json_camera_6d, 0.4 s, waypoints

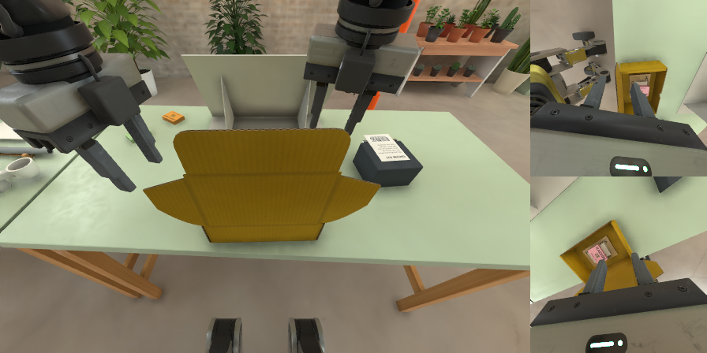R 107 -85 314, -2 59 81, 96 24 -15, 44. L -170 -12 264, 8 69 72, 29 -71 64, 44. Base. Head 0 48. Camera 426, 0 -67 -74
{"right": {"position": [0.107, -0.085, 0.314], "rotation": [0.284, -0.772, 0.569, 0.959, 0.239, -0.154], "gripper": 0.044}, "left": {"position": [-0.170, -0.012, 0.264], "rotation": [-0.953, -0.160, 0.258, 0.293, -0.711, 0.640], "gripper": 0.044}, "base": [0.000, 0.000, 0.000], "head": [0.002, 0.837]}

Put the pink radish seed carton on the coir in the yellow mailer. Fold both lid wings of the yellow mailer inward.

{"right": {"position": [0.146, -0.035, 0.280], "rotation": [0.831, -0.381, 0.405, 0.553, 0.635, -0.539], "gripper": 0.044}, "left": {"position": [-0.169, -0.012, 0.265], "rotation": [-0.953, -0.160, 0.258, 0.293, -0.711, 0.640], "gripper": 0.044}, "base": [0.000, 0.000, 0.000], "head": [0.000, 0.837]}
